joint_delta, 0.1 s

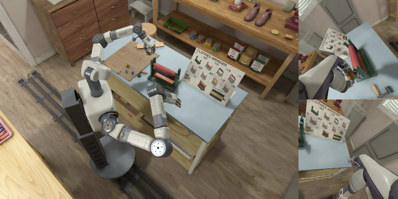R joints 111 52 -76 124 -99 102 -102, 463 -193 1151, 0 0 -100, 99 -17 0, 96, tips 15 -12 123, 21 106 124, 4 106 125, -13 107 122, -28 104 102. L joints 104 71 -85 90 111 -75 -27, 548 373 1093, 0 0 -100, -69 73 0, 23, tips 15 -27 124, 22 -65 125, 4 -65 126, -13 -59 122, -27 -61 109. Torso joints 657. Base. Camera 55 -871 2293, 21 54 -81, 93 -37 0

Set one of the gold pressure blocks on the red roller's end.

R501500501500501500501500 L487436511431538471411485t502484496i499510497m499507497r500500500l500500500 B500500500
